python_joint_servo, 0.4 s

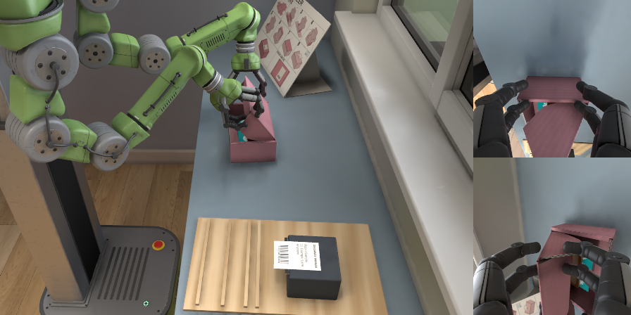R joints -46 -18 56 83 121 105 1, 496 78 887, 67 7 -74, -74 -7 -67, 30, tips 19 -23 131, 18 23 131, -18 22 130, -18 -22 130. L joints 23 -14 73 50 79 -150 -130, 473 289 825, 3 -29 -96, 100 9 0, 75, tips 18 46 147, 18 -46 146, -18 -46 146, -18 46 146. Torso joints 632. Base. Camera 492 -992 1623, -3 77 -64, 100 4 0
right.servo_j([-0.803, -0.314, 0.978, 1.444, 2.118, 1.829, 0.020])
right.gripper.move(0.030)
right.move_thumb(0.019, -0.023, 0.131)
right.move_index(0.018, 0.023, 0.131)
right.move_middle(-0.018, 0.022, 0.130)
right.move_ring(-0.018, -0.022, 0.130)
left.servo_j([0.401, -0.246, 1.270, 0.881, 1.378, -2.613, -2.263])
left.gripper.move(0.075)
left.move_thumb(0.018, 0.046, 0.147)
left.move_index(0.018, -0.046, 0.146)
left.move_middle(-0.018, -0.046, 0.146)
left.move_ring(-0.018, 0.046, 0.146)
torso.move(0.632)
base.move(0.000, 0.000, 0.000)

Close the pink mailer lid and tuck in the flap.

right.servo_j([-0.776, -0.287, 1.039, 1.371, 2.123, 1.993, -0.090])
right.gripper.move(0.047)
right.move_thumb(0.019, -0.031, 0.131)
right.move_index(0.018, 0.032, 0.130)
right.move_middle(-0.018, 0.035, 0.131)
right.move_ring(-0.018, -0.030, 0.128)
left.servo_j([0.389, -0.236, 1.222, 0.899, 1.336, -2.587, -2.280])
left.move_thumb(0.018, 0.046, 0.146)
left.move_middle(-0.018, -0.040, 0.148)
left.move_ring(-0.018, 0.051, 0.148)
torso.move(0.631)
